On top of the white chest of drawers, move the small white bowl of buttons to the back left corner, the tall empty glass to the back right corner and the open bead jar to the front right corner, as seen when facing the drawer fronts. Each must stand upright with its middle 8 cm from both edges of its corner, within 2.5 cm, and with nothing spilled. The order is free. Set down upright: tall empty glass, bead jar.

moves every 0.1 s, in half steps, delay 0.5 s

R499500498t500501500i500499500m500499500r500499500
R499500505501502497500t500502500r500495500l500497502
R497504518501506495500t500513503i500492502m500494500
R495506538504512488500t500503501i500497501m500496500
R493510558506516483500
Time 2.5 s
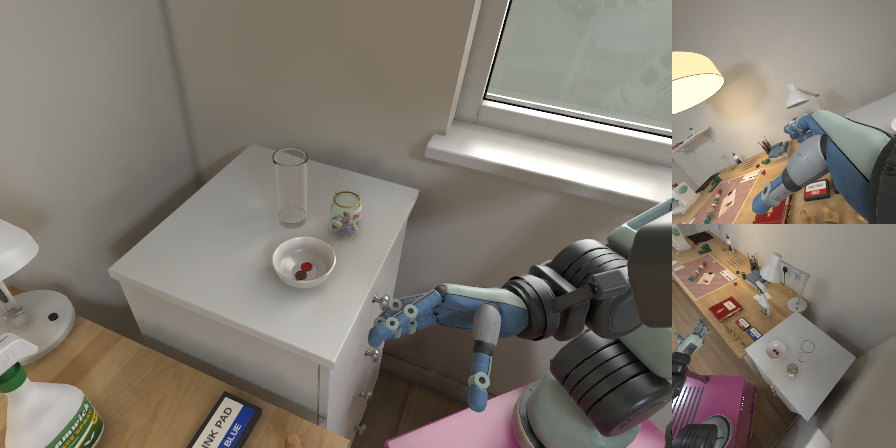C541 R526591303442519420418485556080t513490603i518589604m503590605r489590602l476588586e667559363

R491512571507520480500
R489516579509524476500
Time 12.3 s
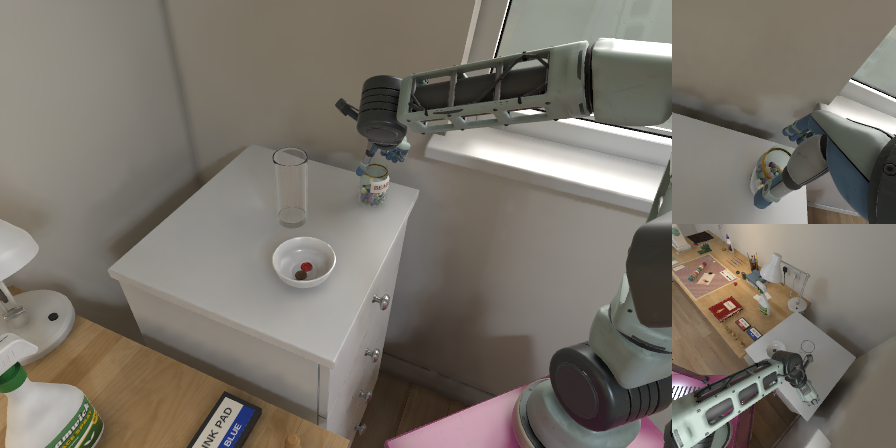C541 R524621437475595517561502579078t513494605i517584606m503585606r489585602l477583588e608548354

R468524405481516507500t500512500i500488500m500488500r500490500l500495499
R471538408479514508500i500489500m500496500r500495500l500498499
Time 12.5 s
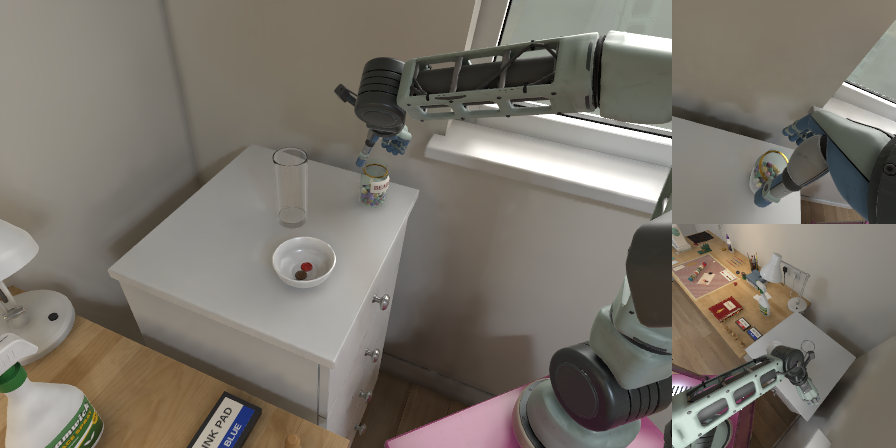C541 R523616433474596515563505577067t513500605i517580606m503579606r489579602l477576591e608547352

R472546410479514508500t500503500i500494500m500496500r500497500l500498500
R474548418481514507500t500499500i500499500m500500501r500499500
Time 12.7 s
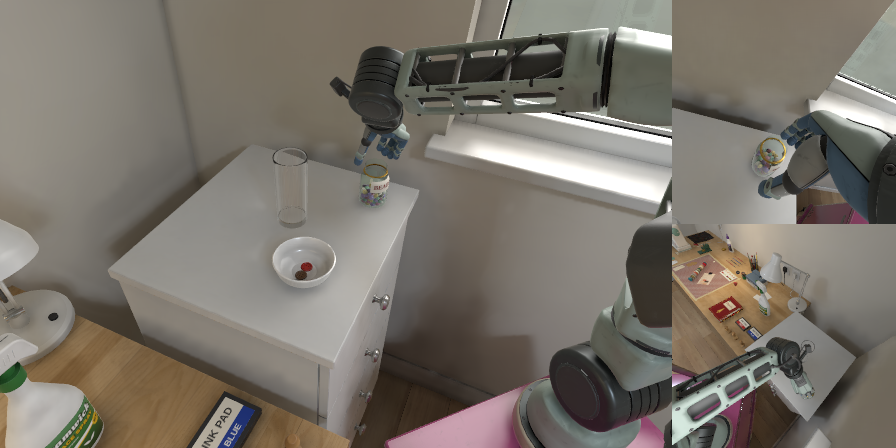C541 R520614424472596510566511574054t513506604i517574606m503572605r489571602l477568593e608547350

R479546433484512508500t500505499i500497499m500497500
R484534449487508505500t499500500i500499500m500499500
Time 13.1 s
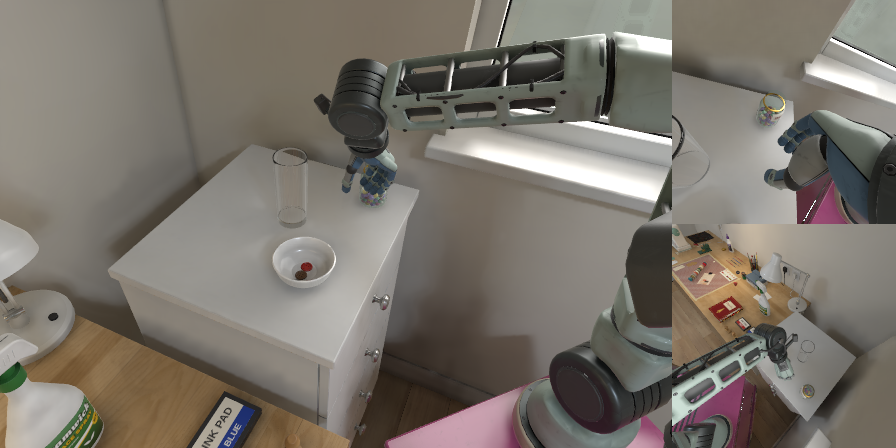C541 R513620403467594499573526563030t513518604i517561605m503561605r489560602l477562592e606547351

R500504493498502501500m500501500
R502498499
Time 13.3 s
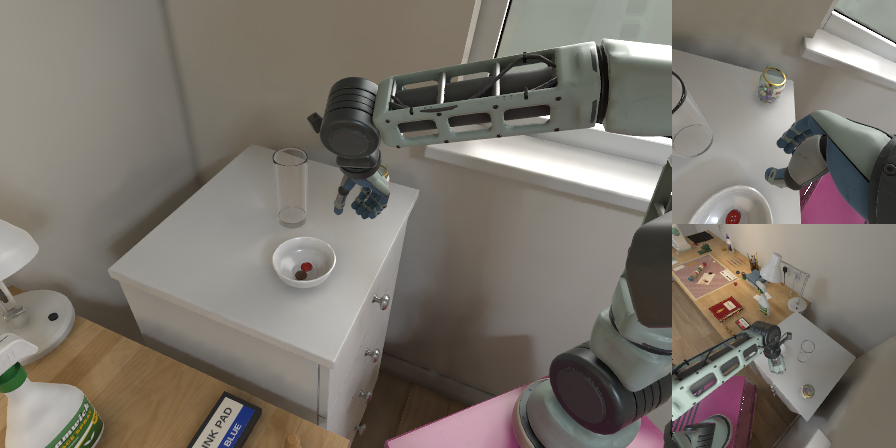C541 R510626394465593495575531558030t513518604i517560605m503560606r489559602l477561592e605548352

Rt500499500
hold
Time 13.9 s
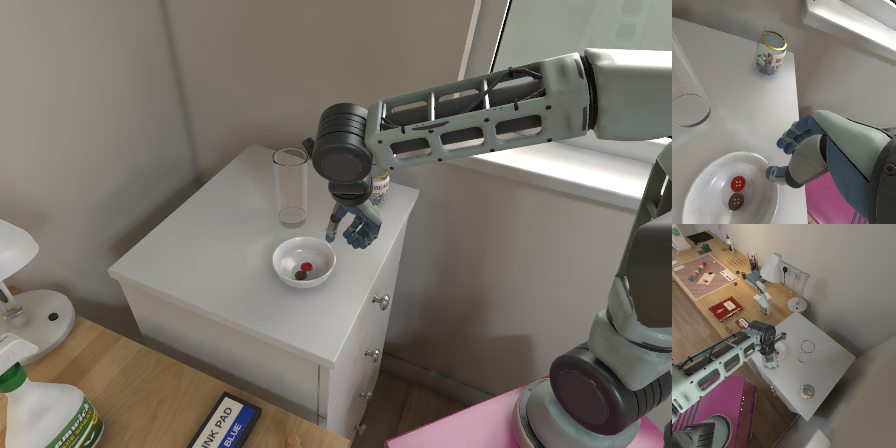C541 R508630388462592491577536553026t513520605i517559605m503559605r489559602l477561592e604548353

R486538497
R488538496e480508537
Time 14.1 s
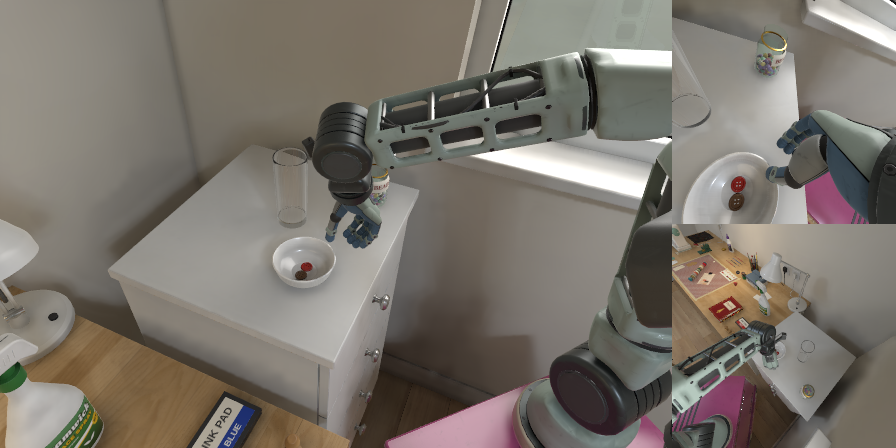C541 R508630388462592491577536553027t513520605i517559605m503559605r489559602l477561592e604548353

R489532497t500505500i500497500m500496500r500496500l500497500e485508533
R492524498t500506500i500491500m500495500r500495500l500496500
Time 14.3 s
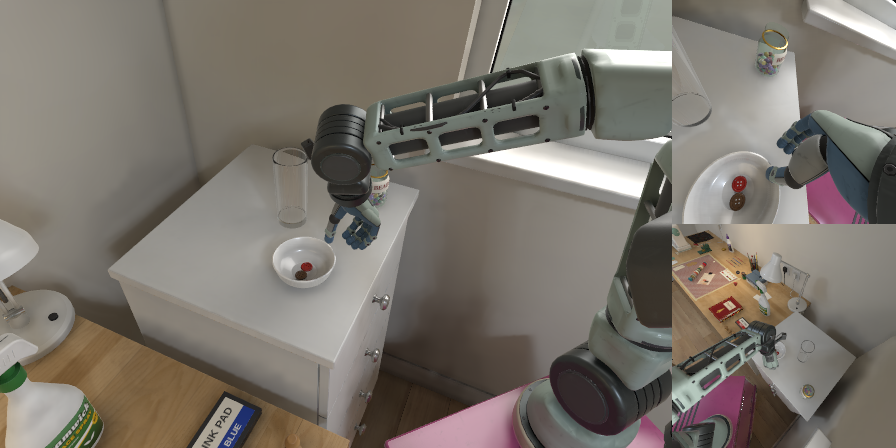C541 R507632388462592491577536553027t513520605i517559605m503559605r489559602l477561592e603548355

R493516497t500506500i500496500m500495500r500495500l500496500
R498508497t500505500i500496500m500495500r500495500l500495500
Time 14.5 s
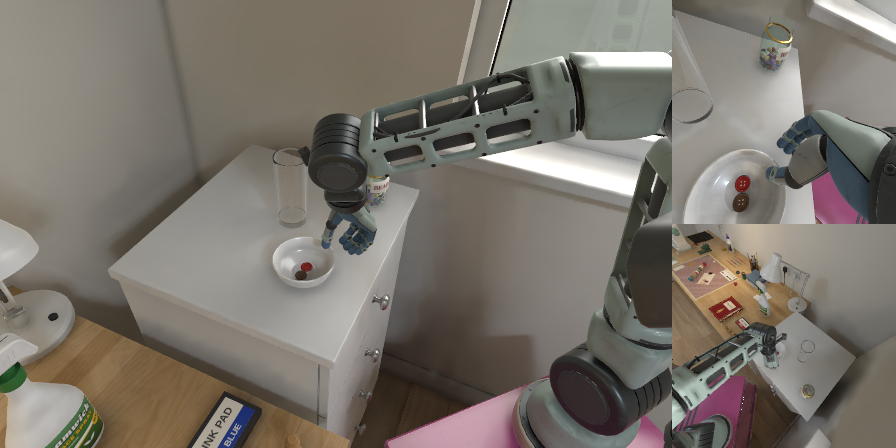C541 R505637388462592491577536553027t513520605i517559605m503559605r489559602l477561592e601549358

R501502497t500502500m500497500r500496500l500495500
Rt501507498i500495499
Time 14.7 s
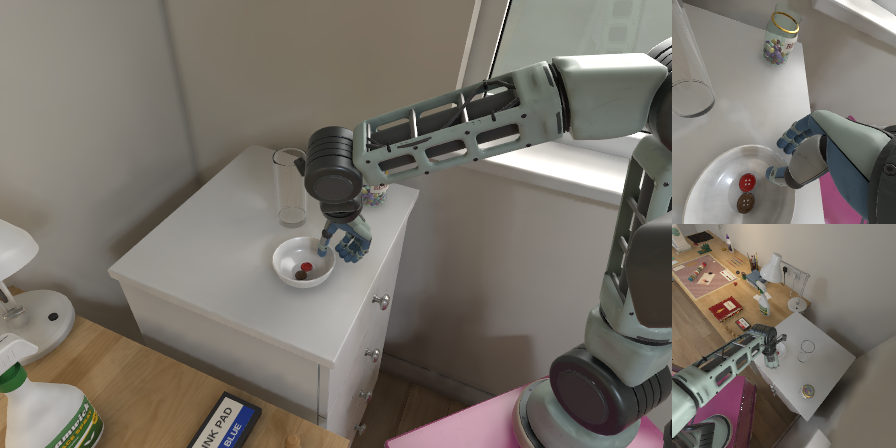C541 R504641387463592491577536553025t513521605i517559605m503558605r489558602l477560592e599550362

Rt500503500i500497500m500497500r500497500l500496500
Rt500504500i500496500m500495500r500495500l500494500
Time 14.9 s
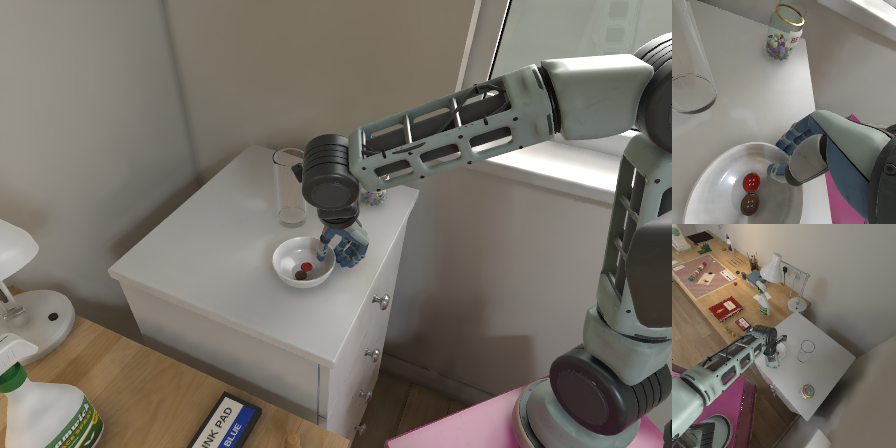C541 R503643387463592491577536553016t513525605i517553605m503555605r489555602l477557592e598550363

Rt499497501m500495500r500495500l500494500
Ri500496500m500495500r500494500l500494500
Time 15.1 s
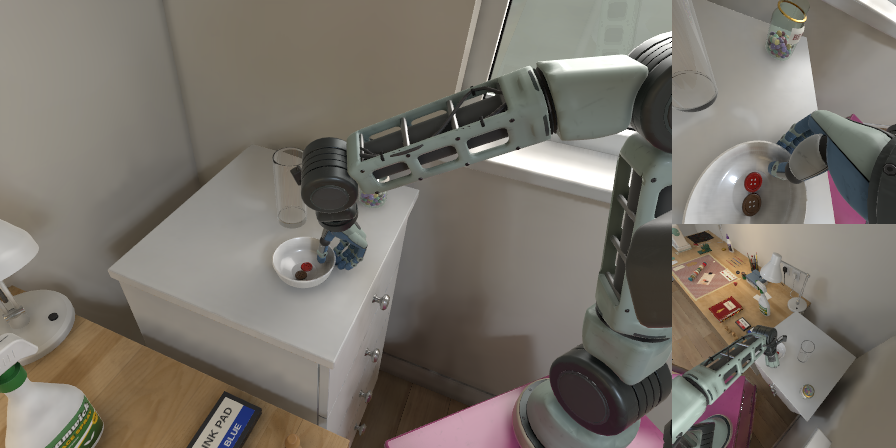C541 R503643387462592491577536553012t513527605i517552605m503552605r489552602l477554592e597550363

Rt500497500i500496500m500495500r500495500
Ri500496501m500495500
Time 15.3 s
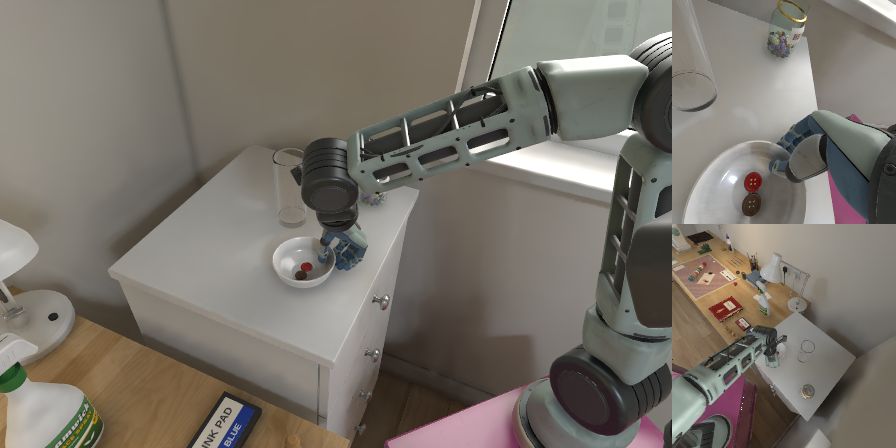C541 R503643387462592491577536553007t513530604i517550605m503551605r489551602l477552592e597550363

Rt500504499m500499500
Rt501515496i500495497m500498498
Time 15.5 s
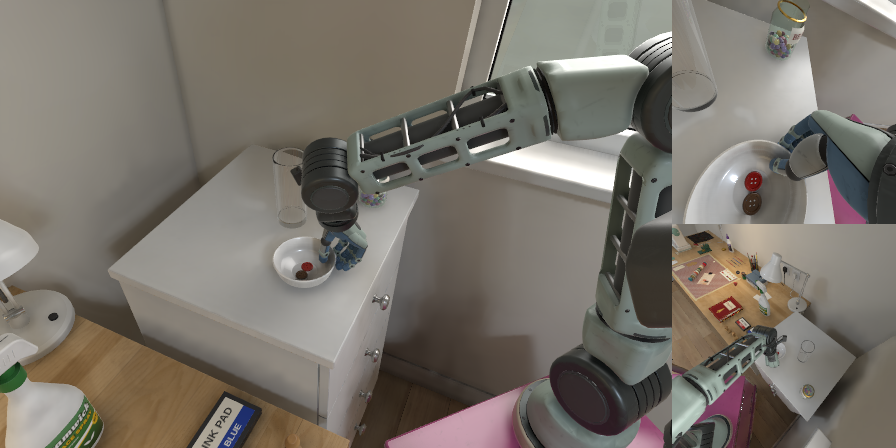C541 R503643387462592491577536553005t513530605i517548605m503548605r489547602l477548592e597550363

Rt503525490i499489494m500495496r500498500l500499500
Rt504531484i499485491m501492495l500498500
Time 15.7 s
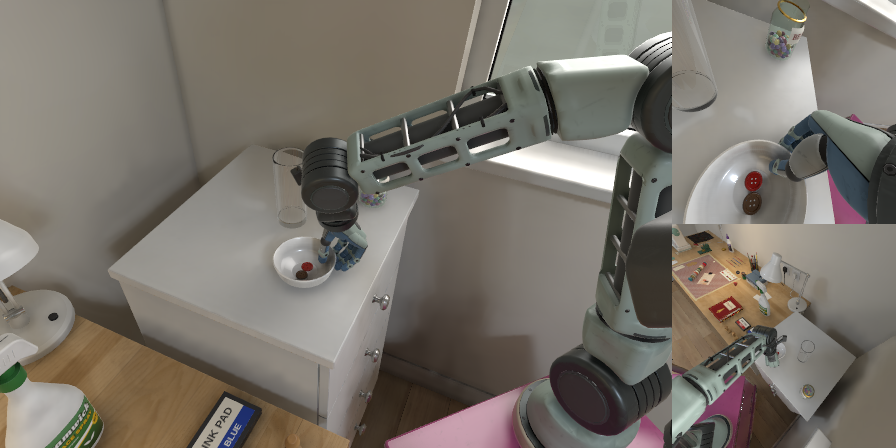C541 R503643387462592491577536553005t513528605i517546605m503545605r489544603l477545592e597550363

Rt504528485i499483491m501491495
Rm501490495r500498500l500498499
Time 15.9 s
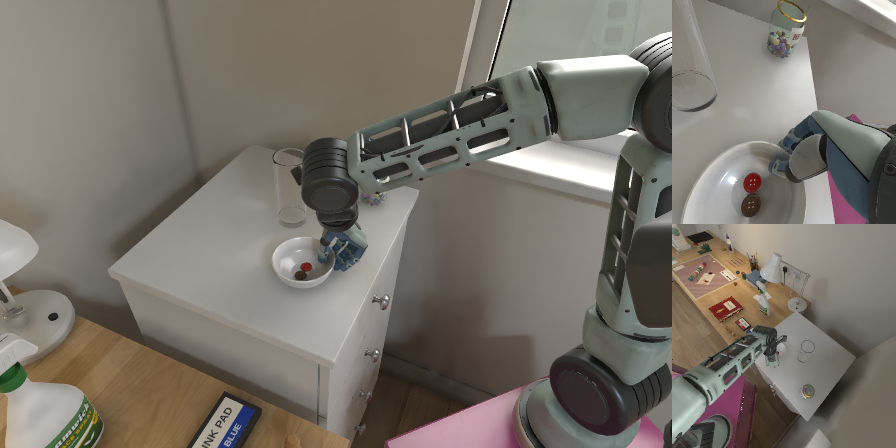C541 R503643387462592491577536553003t513528605i517544606m503543606r489542602l477544592e597550363

R500490500t503527486
R500480500l500499500
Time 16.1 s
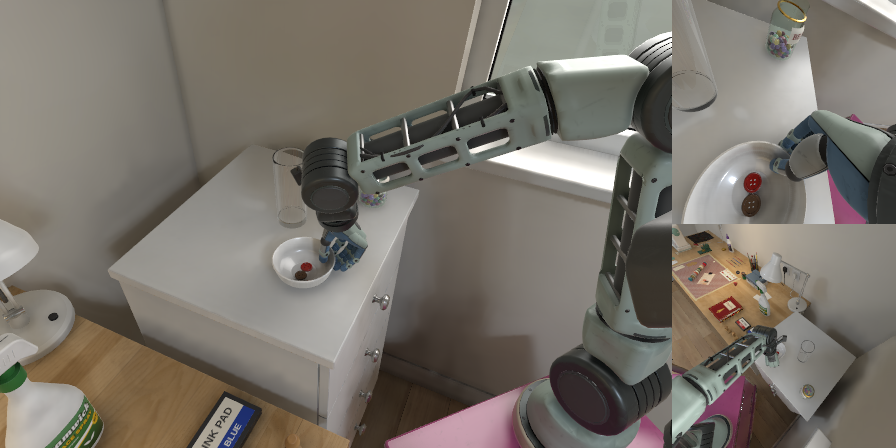C541 R503643387462592491577536553000t513532604i517545605m503544605r489542602l477544592e597550363

R502470499
R501464497
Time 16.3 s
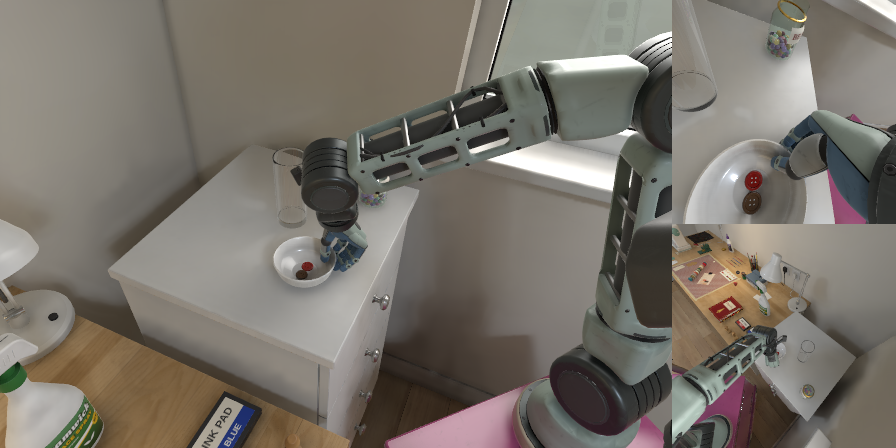C541 R503643387463592491577536553000t513534604i517545605m504544605r489540602l477542592e597550363

R502466499
R502472499
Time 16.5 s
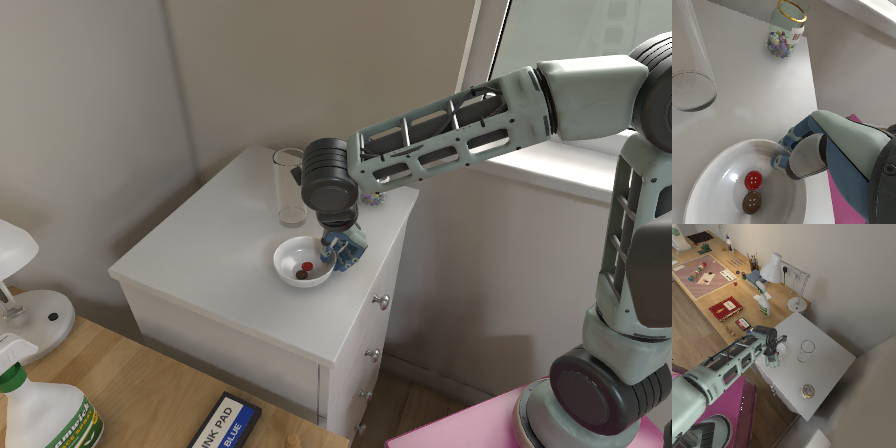C541 R503643387463592491577536553000t514534604i518545605m505544605r489539603l477541591e597550363

hold
R501494497
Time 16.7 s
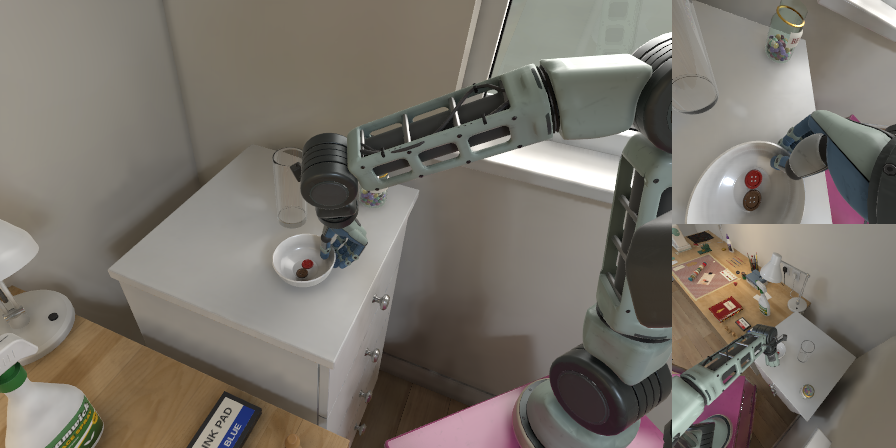C541 R503640387463592491577536553000t514533604i518544605m505544605r489539603l477541592e598550362

hold
hold
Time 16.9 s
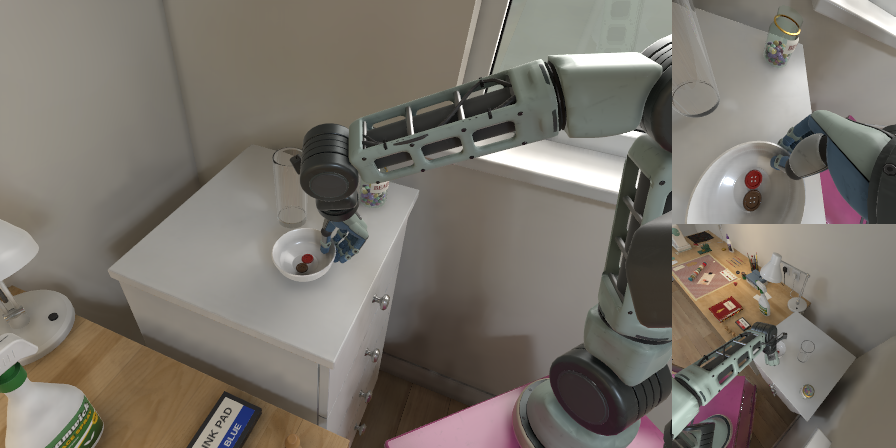C541 R503636387463592491577536553000t514533604i518544605m505544605r489539603l477541592e599549361

R489496502500502500500
R474496504
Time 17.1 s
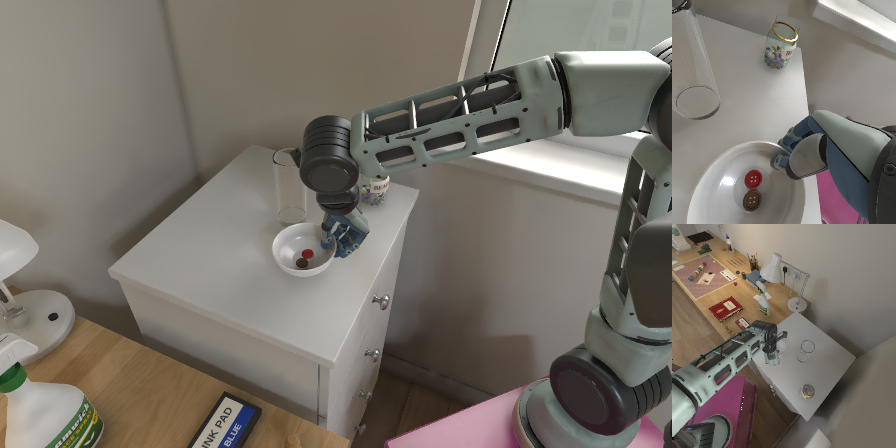C541 R503634387463592491577536553000t514533604i518544605m505544605r489539603l477541592e600549360

R455498506
R435498509500498500500
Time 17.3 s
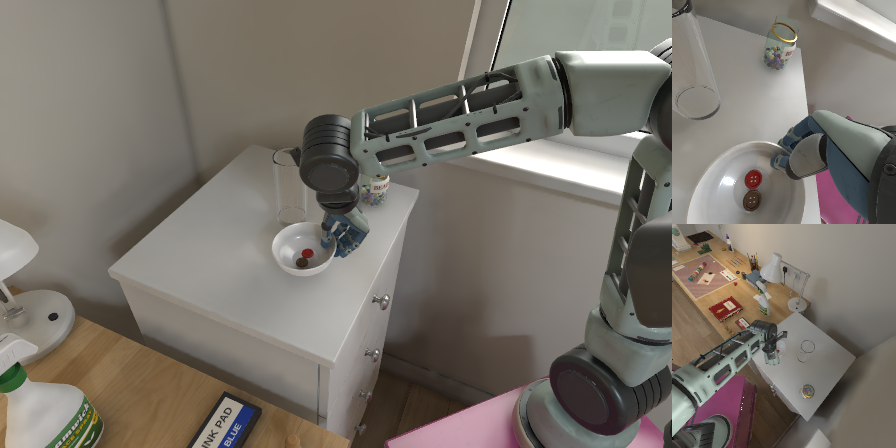C541 R503634387463592491577536553000t514533604i518544605m505544605r489539603l477541592e600549360

R420498511
R412498513500498500500
